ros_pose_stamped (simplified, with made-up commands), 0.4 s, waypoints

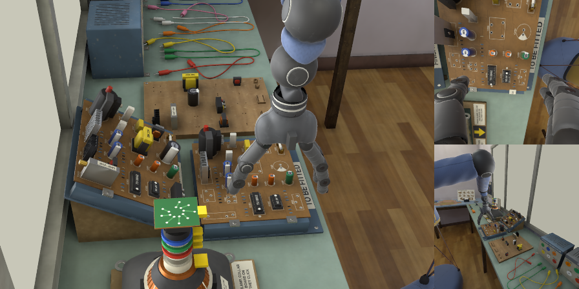R 612 149 853, 0 0 -100, -96 -28 0, 151, tips 0 -89 178, 15 84 180, -15 84 180. Base. Camera 623 946 1591, 11 -76 -64, -99 -16 3
pose: {position: {x: 0.6120, y: 0.1489, z: 0.8531}, orientation: {x: 0.800, y: -0.600, z: -0.001, w: 0.002}}
gripper: {position: 0.1508}
thumb: {thumb_x: 0.0000, thumb_y: -0.0893, thumb_z: 0.1779}
index: {index_x: 0.0152, index_y: 0.0840, index_z: 0.1799}
middle: {middle_x: -0.0152, middle_y: 0.0840, middle_z: 0.1798}
base: {forward: 0.0000, left: 0.0000, turn_left: 0.000}

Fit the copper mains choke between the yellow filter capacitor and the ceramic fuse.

pose: {position: {x: 0.6144, y: 0.1443, z: 0.8600}, orientation: {x: 0.800, y: -0.600, z: -0.001, w: 0.001}}
gripper: {position: 0.1394}
thumb: {thumb_x: 0.0000, thumb_y: -0.0798, thumb_z: 0.1769}
index: {index_x: 0.0152, index_y: 0.0767, index_z: 0.1783}
middle: {middle_x: -0.0152, middle_y: 0.0784, middle_z: 0.1783}
